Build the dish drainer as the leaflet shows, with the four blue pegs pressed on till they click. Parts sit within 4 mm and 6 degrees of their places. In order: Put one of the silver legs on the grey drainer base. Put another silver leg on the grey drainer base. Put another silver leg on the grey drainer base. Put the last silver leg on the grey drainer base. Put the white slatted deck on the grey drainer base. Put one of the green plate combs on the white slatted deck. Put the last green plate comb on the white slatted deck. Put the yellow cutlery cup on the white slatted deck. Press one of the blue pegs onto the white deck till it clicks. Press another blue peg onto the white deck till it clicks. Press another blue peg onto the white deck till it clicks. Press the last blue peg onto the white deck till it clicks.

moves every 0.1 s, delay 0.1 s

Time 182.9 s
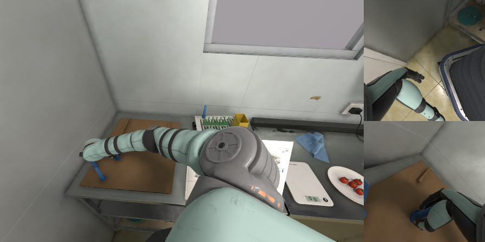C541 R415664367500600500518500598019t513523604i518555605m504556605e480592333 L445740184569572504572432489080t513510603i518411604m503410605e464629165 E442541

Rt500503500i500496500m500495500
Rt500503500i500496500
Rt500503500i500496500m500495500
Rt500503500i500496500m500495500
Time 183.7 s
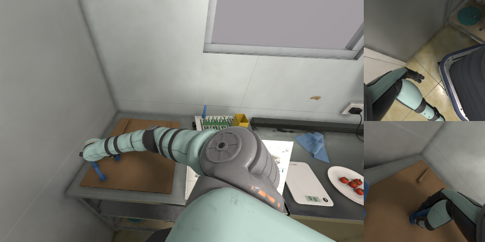C541 R415664367500600500518500598011t513526604i518549605m504550605e480592333 L445740184569572504572432489080t513510603i518411604m503410605e464629165 E442541

Rt501508498m500497499
Rt500508498i499495498
Rm500496498
hold
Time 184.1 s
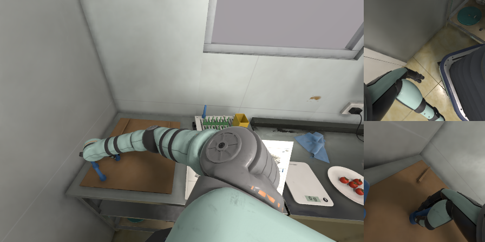C541 R415664367500600500518500598009t513527604i518548605m503550605e480592333 L445740184569572504572432489080t513510603i518411604m503410605e464629165 E442541

Rt501509498
hold
hold
hold
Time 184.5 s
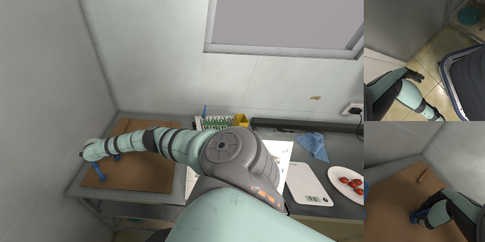C541 R415664367500600500518500598009t513527604i517548605m503550605e480592333 L445740184569572504572432489080t513510603i518411604m503410605e464629165 E442541

hold
R502499500
hold
hold
R501487500e502493507
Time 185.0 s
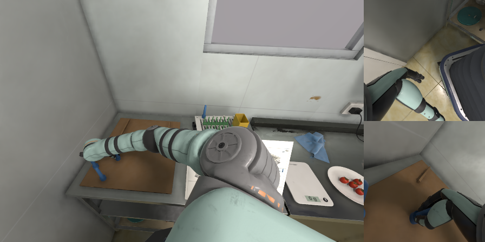C541 R415664367500600500518500598009t514527604i517548605m503550605e480592333 L445740184569572504572432489080t513510603i518411604m503410605e464629165 E442541

R502474500
R503462500t499509497i500495498
R504454501t499511496i500494498m501495498
R508449503500501500500t500512496i500493498
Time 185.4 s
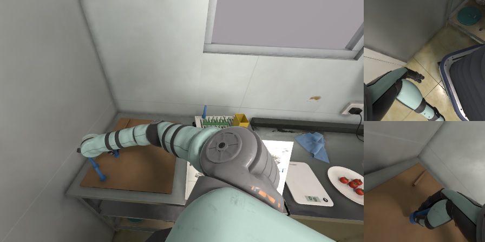C541 R416652367500600500518500598009t513528604i518548605m503550605e485587341 L445740184569572504572432489080t513510603i518411604m503410605e464629165 E442541

R512447506500502499500e514480520
R518449508499502499500e517478521
R523452511499502499500
R529457515500503499500
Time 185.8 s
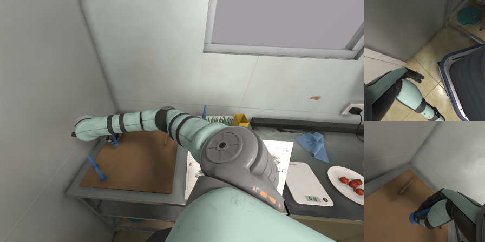C541 R422630370500600500520500598008t513528604i518548605m504550605e494579350 L445741184569572504572432489080t513510603i518411604m503410605e464629165 E442541

R535462517500503499500
R540469519500503500500
R543475521500504499500
R546481523499504499500
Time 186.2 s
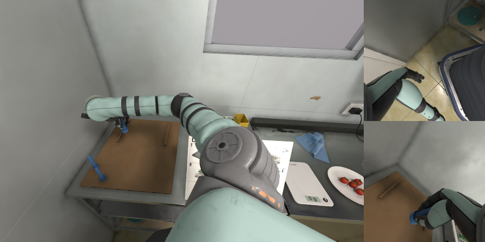C541 R437615378499600501525500597008t513528604i518548605m504550605e509571358 L445740184569572504572432489080t513510603i518411604m503410605e464629165 E442541

R547487523499503499500
R548492524500503499500
R548495524500503499500
R548497523500503500500
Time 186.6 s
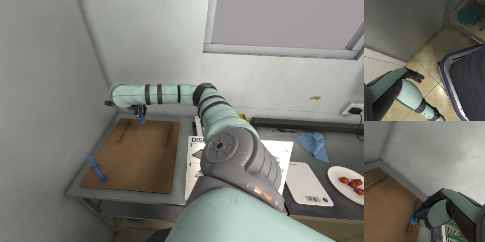C541 R458611388500600500529500596008t513528604i518548605m504550605e528564360 L444740184569572504572432489080t513510603i518411604m503410605e464629165 E442541

R548498523500503500500
R548498523500503499500
R548497523500504499500
R548497523500504500500
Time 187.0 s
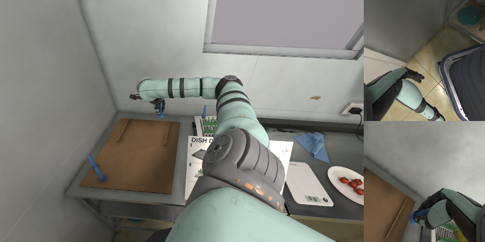C541 R479611399500600500533500594008t513528604i518548605m504550605e545555358 L444740184569573504572432489080t513510603i518411604m503410605e463629165 E442541

R548498523500503500500
R548498523500503500500
R547497523500503500500
R547497523501503499500t502512496m500494497
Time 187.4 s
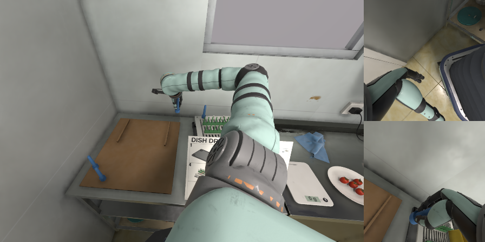C541 R501611410500600500538500593008t513528604i518548605m504550605e556543353 L444740184569573504572432489080t513510603i518411604m503410605e463629165 E442541

R547498523501503499500
R547498523500503500500
R547498523500503500500
R547499522501503500500
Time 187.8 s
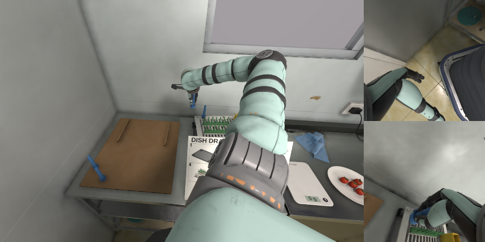C541 R519611419500600500541500591008t514528604i518548605m504550605e558536350 L444740184569573504572432489080t513510603i518411604m503410605e463629165 E442541

R547501522501503500500
R546507522500503499500
R544515521500503499500
R537526518501502500500
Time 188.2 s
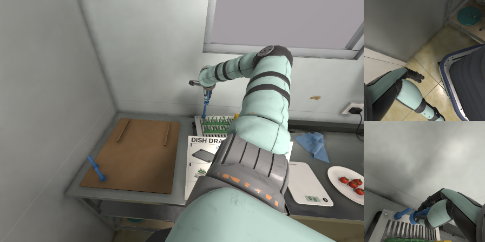C541 R542614431500600500546500589008t514528604i518548605m504549605e560537350 L444740184569573504572432489080t513510603i518411604m503410605e463629165 E442541

R530536514501502500500
R521541510
R512542505
R504535501
